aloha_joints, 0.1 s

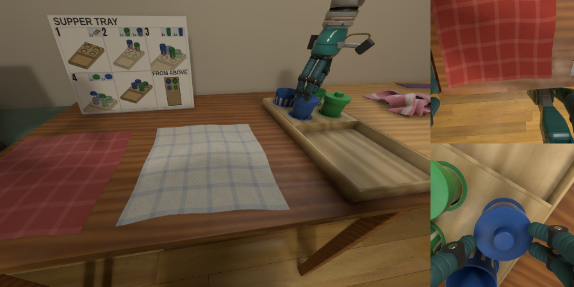R joints 84 46 -61 53 80 -88 -107, 627 -279 113, 1 1 -100, -65 76 0, 53, tips 0 -36 146, 12 35 146, -12 35 146. L joints 73 106 -58 129 -77 80 -46, 338 361 218, 0 0 -100, 0 -100 0, 126, tips 0 75 145, 12 -74 147, -12 -74 147. Torso joints 461. Base. Head 0 38. Camera 193 0 260, 79 0 -62, 0 -100 0
[1.278, 1.847, -1.007, 2.258, -1.344, 1.403, -0.806, 1.00, 0.000, 0.075, 0.145, 0.012, -0.074, 0.147, -0.012, -0.074, 0.147, 1.465, 0.802, -1.059, 0.920, 1.399, -1.529, -1.872, 0.42, 0.000, -0.036, 0.146, 0.012, 0.035, 0.146, -0.012, 0.035, 0.146, 0.461, 0.000, 0.000, 0.000, -0.001, 0.665]

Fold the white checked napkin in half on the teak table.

[1.286, 1.816, -1.001, 2.253, -1.352, 1.420, -0.719, 0.98, 0.000, 0.068, 0.145, 0.012, -0.067, 0.147, -0.012, -0.067, 0.147, 1.479, 0.810, -1.053, 0.928, 1.402, -1.548, -1.868, 0.42, 0.000, -0.036, 0.146, 0.012, 0.034, 0.146, -0.012, 0.035, 0.147, 0.461, 0.000, 0.000, 0.000, -0.001, 0.665]
